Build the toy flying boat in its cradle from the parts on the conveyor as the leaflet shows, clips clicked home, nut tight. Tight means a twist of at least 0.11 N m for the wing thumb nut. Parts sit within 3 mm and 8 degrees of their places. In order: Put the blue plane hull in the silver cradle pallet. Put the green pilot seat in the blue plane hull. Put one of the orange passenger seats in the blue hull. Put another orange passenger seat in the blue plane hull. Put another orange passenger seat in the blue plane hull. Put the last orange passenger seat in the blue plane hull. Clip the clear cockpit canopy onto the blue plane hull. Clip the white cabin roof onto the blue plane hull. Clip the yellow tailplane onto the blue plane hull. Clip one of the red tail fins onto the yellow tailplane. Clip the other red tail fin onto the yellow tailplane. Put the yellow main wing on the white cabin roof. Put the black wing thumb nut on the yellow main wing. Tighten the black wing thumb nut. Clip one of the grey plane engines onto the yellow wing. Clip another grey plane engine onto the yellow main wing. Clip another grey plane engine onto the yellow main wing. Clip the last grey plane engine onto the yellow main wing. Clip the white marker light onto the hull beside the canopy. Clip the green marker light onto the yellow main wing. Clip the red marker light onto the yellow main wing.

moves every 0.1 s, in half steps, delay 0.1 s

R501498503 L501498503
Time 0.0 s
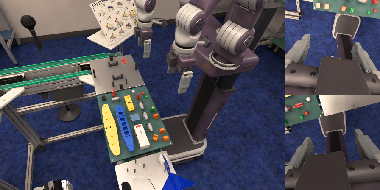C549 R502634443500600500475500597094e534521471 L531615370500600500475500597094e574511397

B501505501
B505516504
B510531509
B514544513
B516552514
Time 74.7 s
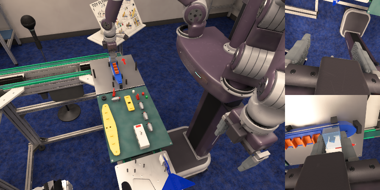C549 R456672474500600500469500595035e491554469 L560614305500600501469500595094e582512352

R504504500
R502508501
R502506501
hold
R502502501
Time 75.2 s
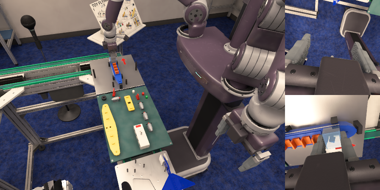C549 R457673474500600500469500595035e491555469 L560614305500600501469499595094e582512352

R502500501
hold
hold
R502500501498500499509
hold
R502496501
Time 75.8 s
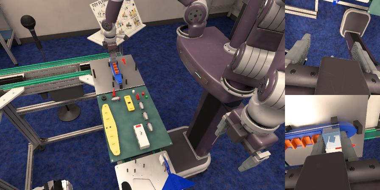C549 R457673474500600500469500595036e491555469 L560614305500600501469500595094e582512352

R502494501500502500509
hold
hold
hold
hold
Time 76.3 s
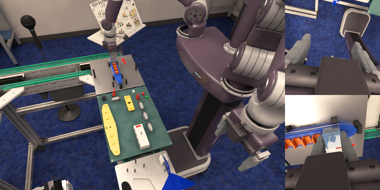C549 R457672474500600500469501595036e491555469 L560614305500600501469500595094e582512352

R502492501500500500504
R503486499
hold
hold
R502498501
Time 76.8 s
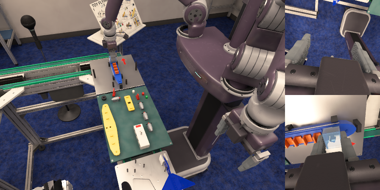C549 R457671474500600500469500595035e492553469 L560614305500600501469500595094e582512352

hold
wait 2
R504502502
R504504502
R502506501
R502504501
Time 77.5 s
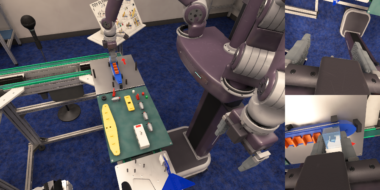C549 R457671474501600500469501595035e491554469 L560614305500600501469500595094e582512352

R502504501
hold
R504500502502500501500
hold
hold
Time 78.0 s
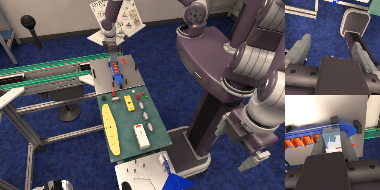C549 R457672475500600500470500595035e491555469 L560614305500600501469500595094e582512352

hold
hold
R503504499
R503508499
R502508501
hold
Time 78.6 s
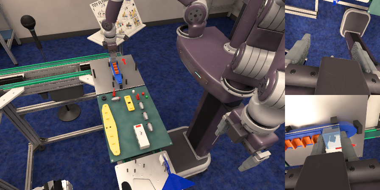C549 R456673474500600500469500595035e491555469 L560614305500600501469500595094e582512352

R504504502
R504502502
R504500502
hold
hold
R504500502500500500509
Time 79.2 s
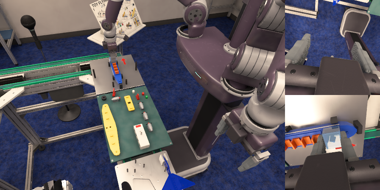C549 R456673474500600500469500595035e491555469 L560614305500600501469500595094e582512352

hold
R504498502
R504496502
R502496501500500500509
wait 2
R502498501
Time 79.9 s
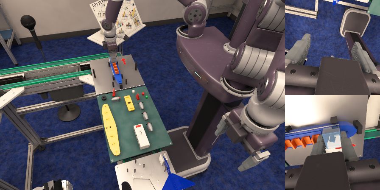C549 R456673475500600500469500595036e491555469 L560614305500600501469500595094e582512352

R502500501500500500514
R504500502500500500510
hold
hold
R501496498
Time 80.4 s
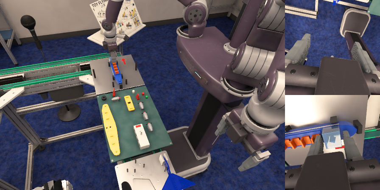C549 R457673475500600500469500595046e491555469 L560614305500600501469500595094e582512352

R501474498
R505454493500498500500
R518456460500484500500
R530474422500472500508
R536488402500464500500
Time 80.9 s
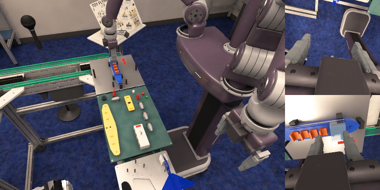C549 R459666469500600500462500593048e494549467 L560614305500600500469500595094e582512352

R539494397500462500500
R539498397500462500500
R538500399498462499500
R538500399498462499500
R540500400498462499500
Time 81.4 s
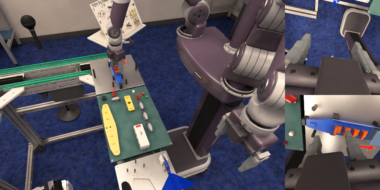C549 R468665442500600501434499575054e497545449 L560614305500600501469500595094e582512352

R541498398498464499500
R539498397498464499500
R539500397498462499500
R539500397498462499500
R539500397496462498500
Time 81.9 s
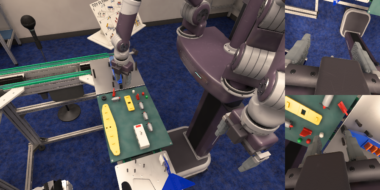C549 R479665412500600501411499546054e505545427 L560614305500600501469500595094e582512352

R540498400496462498500
R540498400498462499500
R538500399498462499500
R537500396498462499500
R538500399498462499500
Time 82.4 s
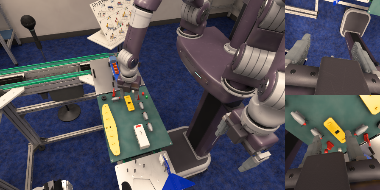C549 R487665388500600501401500517054e512547414 L560614304500600501469500595094e582512352

R538498399498462499500
R538500399498462499500
R538500399497462501500
R536504402496464500500
R533512416496468498500
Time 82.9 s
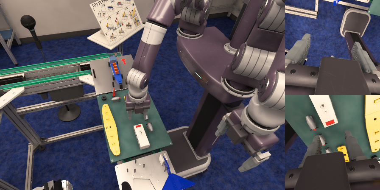C549 R497665361499600501401500483054e521554400 L560614304500600501469500595094e582512352

R525522432498474499500
R514530463
R506532487
R502520501
hold
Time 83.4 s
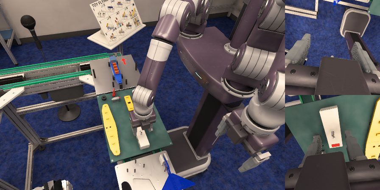C549 R501672350500600501405500469054e524565392 L560615304500600501469499595094e582512352

hold
hold
hold
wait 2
R500498504
hold
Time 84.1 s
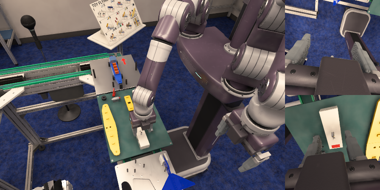C549 R501672350500600500405500469054e524565393 L560615304500600501469499595094e582512352

hold
hold
R501514503
R501530503
R501542503
R499542502
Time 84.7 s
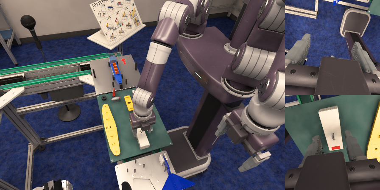C549 R501675350500600500405500469054e524567392 L560614304500600501469499595094e582512352

R501534503
R502520501
R504510502
R501506503
hold
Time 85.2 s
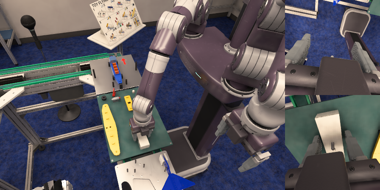C549 R501683350500600500405500469054e523574391 L560614304500600501469499595094e582512352

hold
R501498503500498500480
hold
hold
hold
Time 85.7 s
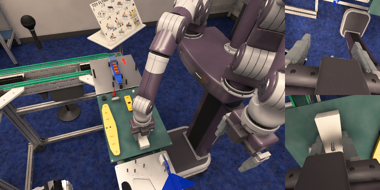C549 R501684350500600500405500468039e523574391 L560615304500600501469499595094e582512352

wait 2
R500472504
R497444512
R490426533
R481424557500500500500
R473442582
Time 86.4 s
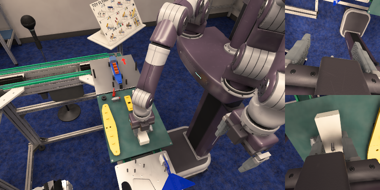C549 R500675352500600500405500468039e523565393 L560615304500600501469499595094e582512352

R467468599
R464488607
R461496608
R461498608
R463498608
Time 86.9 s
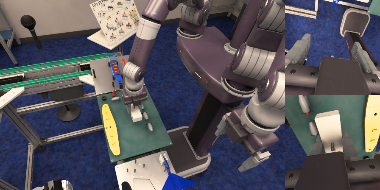C549 R491667376500600499405500468039e516552407 L560614305500600501469499595094e582512352

R465498609
R463498608
R463498608e459486558 Le500502500
R462500610502502501500
R461500609
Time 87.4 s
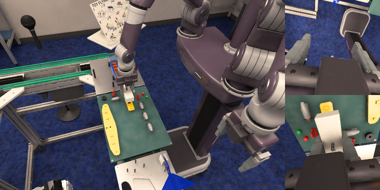C549 R481667404500600499405500468039e507547422 L560615305500600501469499595094e582512352

R461500609
R463498608
R463498608
R463498608
R462498606
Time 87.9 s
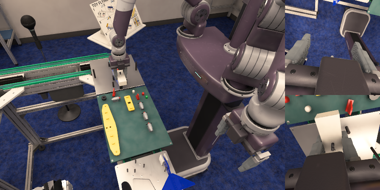C549 R471667431500600499405500469039e499546440 L560614305500600501469499595094e582512352

R466498597
R472498584
R478498565
R487498545500500500500
R494498524
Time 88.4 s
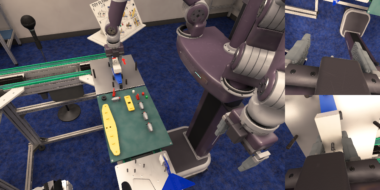C549 R463667454500600500405500469039e495547455 L560614305500600501469499595094e582512352

hold
hold
hold
hold
hold
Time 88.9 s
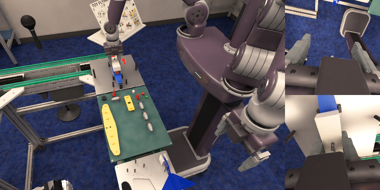C549 R462667457500600500405500469039e494548457 L560614305500600501469500595094e582512352

R503498499
hold
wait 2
R502524501
R503546503502500501500
R503540503
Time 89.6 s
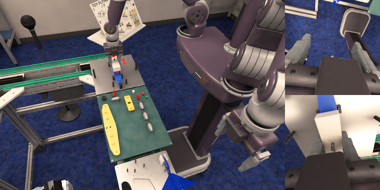C549 R462668456500600500405500469039e494549457 L560614305500600501469499595094e582512352

R502518501
hold
R504502502
R502504501
R502508501
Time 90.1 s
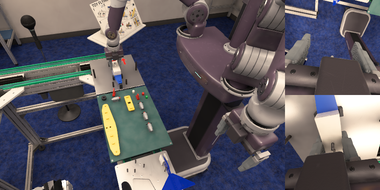C549 R462674457500600501405500469039e491554457 L560614305500600501469500595094e582512352

hold
hold
R502504501
R502502501
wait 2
R502500501499500502509
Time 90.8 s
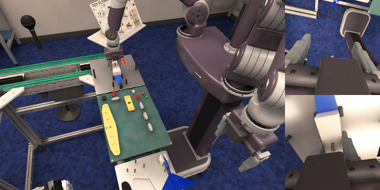C549 R462675457500600501405500469039e491554457 L560614305500600501469499595094e582512352

hold
R502498501
R502496501500500500509
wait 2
R502498501
R502500501500500500514
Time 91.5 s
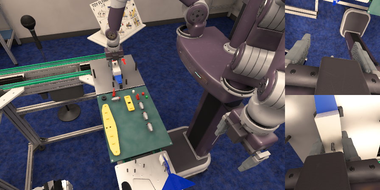C549 R462675457499600501405499469040e491554457 L560614305500600501469500595094e582512352

R502500501500500500510
hold
R502500501
R502496501
R503474497
R507452488
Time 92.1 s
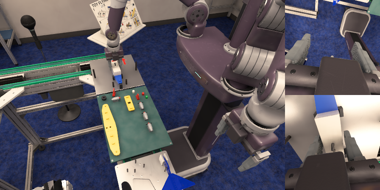C549 R462674457499600501405500469050e491554457 L560614305500600501469500595094e582512352

R521454457
R535468421498500499497
R542484400498500499509
R542494394498500499497
R544498395
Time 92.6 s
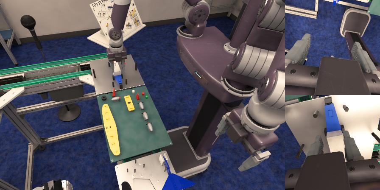C549 R469666440499600501405499469049e497545447 L560614305500600500469500595094e582512352

R544498395
R546500396
R545500397
R543504397
R542512400
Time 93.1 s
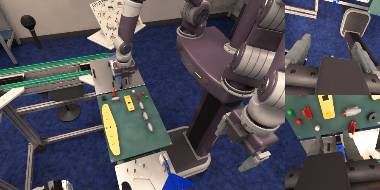C549 R481666410499600501405499469045e506546425 L560614305500600500469500595094e582512352

R533534425
R520554454
R510556483
R503542497498500499500
R501522503
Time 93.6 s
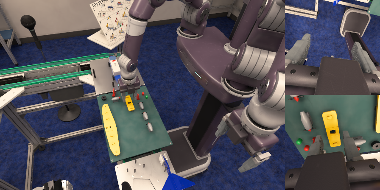C549 R485676398499600500405500469045e507554416 L560615304500600501469499595094e582512352

hold
hold
hold
R502510501
R501522503
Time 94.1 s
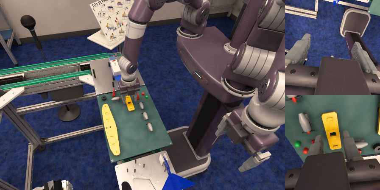C549 R485678398499600500405499469045e506556415 L560614304500600501469499595094e582512352

R501524503
R501518503
R503510503
R503504503
hold
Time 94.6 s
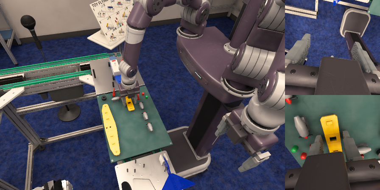C549 R485683398500600500405500469045e505561414 L560614304500600501469499595094e582512352

hold
R499500502500500500481
hold
R501498503
hold
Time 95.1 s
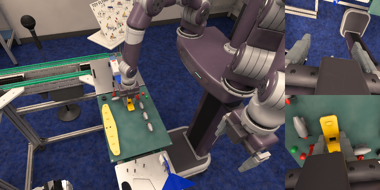C549 R485684398500600500405500469031e504561414 L560615304500600501469499595094e582512352

hold
hold
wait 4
R499480508499506502500
R495462515499514502500
R492460523500526500500
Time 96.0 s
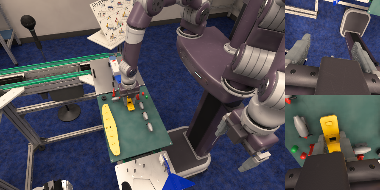C549 R485682398499600500404499470031e505560414 L560615304500600501469499595094e582512352

R492468527501534498500
R490478528500536500500
R489484530500536500500
R489488530500538500500
R488492532500538500500
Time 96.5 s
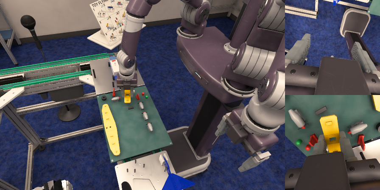C549 R482675405499600500400499502031e504553421 L560615305500600501469499595094e582512352

R489494530500538500500
R489494530500536500500
R489496530500536500500
R489498530500538500500
R489498530500538500500
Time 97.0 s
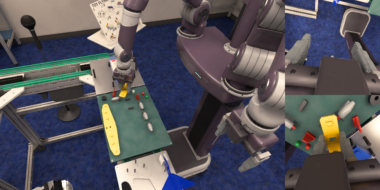C549 R479674412499600500405500532031e502552426 L560614305500600501469499595094e582512352

R489498530500536500500
R489498530500536500500
R489498530502538501500
R489498530502538501500
R489498530500538500500
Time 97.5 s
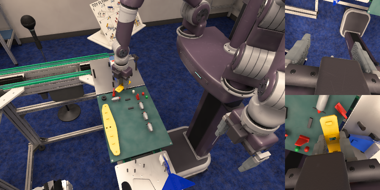C549 R476674420500600500422500562031e500551431 L560614305500600501469499595094e582512352

R489498530500536500500
R489500530500536500500
R489500530500536500500
R489498530500536500500
R491498526502534501500
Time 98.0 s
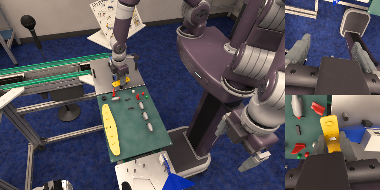C549 R472674427500600500447500585031e497552436 L560614305500600501469499595094e582512352

R492498523502530501500
R495498517500522500500
R497498512500514500500
R499498506
hold
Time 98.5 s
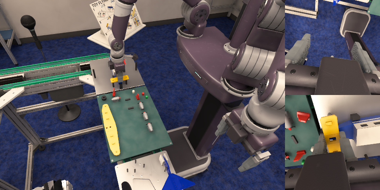C549 R470673432500600500469500595031e496552440 L560614305500600501469499595094e582512352

hold
hold
hold
R502502501
R502504501
R502504501
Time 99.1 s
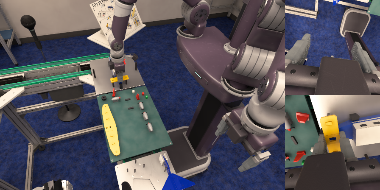C549 R470674432500600501469499595031e496552440 L560614305500600501469499595094e582512352

R500504500
R500504500499502502500
R502504501
R502506501
R502506501
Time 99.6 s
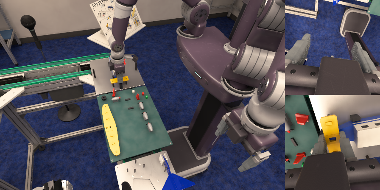C549 R470676432499600500470499595031e495554439 L560614305500600501469499595094e582512352

R501508503
R501508503
R503508503
R501506503
R501504503
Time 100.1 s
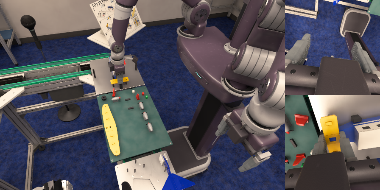C549 R470677432500600500470500595031e495555439 L560615305500600501469499595094e582512352

R501500503
hold
hold
R501500503500500500500
hold
hold
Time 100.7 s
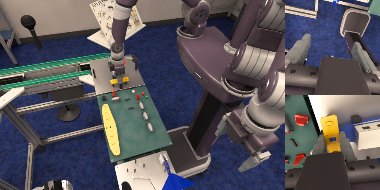C549 R470677432500600500470500595031e495554439 L560614305500600501469499595094e582512352

R501500503500500500509
hold
R501498503
R501496503500500500509
hold
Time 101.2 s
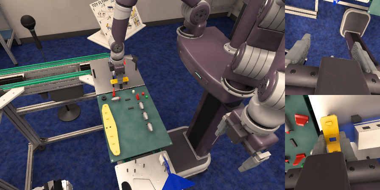C549 R470676432500600500470500595032e495554439 L560614305500600501469499595094e582512352

hold
R503496503500500500509
hold
hold
R501500503
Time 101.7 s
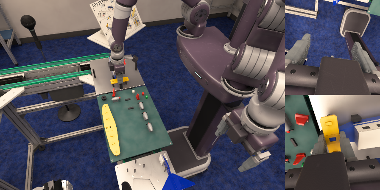C549 R470676432500600500470500595032e495554440 L560614305500600501469499595094e582512352

R501504503500500500515
R501502503500500500503
R502500501500500500497
R502500501
R502496501500500500497
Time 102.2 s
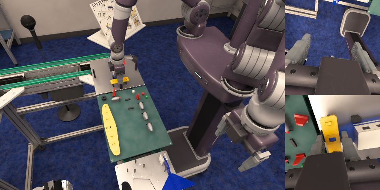C549 R470677432500600500470500595044e495555440 L560614305500600501469499595094e582512352

R502476501500500500497
R504458500500504500500
R511462494500516500497
R519480487500528500500
R521490483500534500500
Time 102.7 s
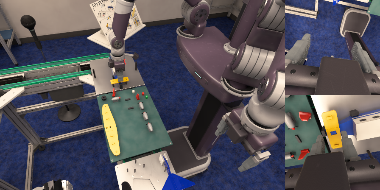C549 R472670431500600500480500598038e498549439 L560614305500600501469500595094e582512352

R521494483500536500497
R522496484500536500500
R524498484500536500497
R523498482500536500500
R523498482500536500497
